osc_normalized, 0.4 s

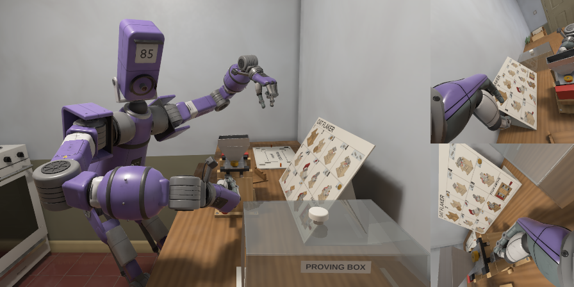R 535 -64 136, -49 87 0, 62 35 -70, 0, tips 16 47 122, 26 47 124, 7 48 124, -10 40 63. L 488 339 317, 18 -8 -98, -89 41 -20, 20, tips 15 -22 124, 16 -71 126, 6 -43 74, -10 -40 66. Base. Camera 911 -657 437, -55 79 -25, 83 56 -6

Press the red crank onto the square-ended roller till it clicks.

[-0.006, 0.013, -0.001, 0.000, 0.000, 0.000, 1.00, -0.032, -0.209, 0.124, 0.037, 0.103, 0.060, 0.008, 0.107, 0.072, 0.000, 0.007, -0.027, 0.000, 0.000, 0.000, 0.000, 0.000, 0.000, 0.59, 0.000, 0.000, 0.000, 0.000, 0.000, 0.000, 0.000, 0.000, 0.000, 0.000, 0.000, 0.000, 0.000, 0.000, 0.000]
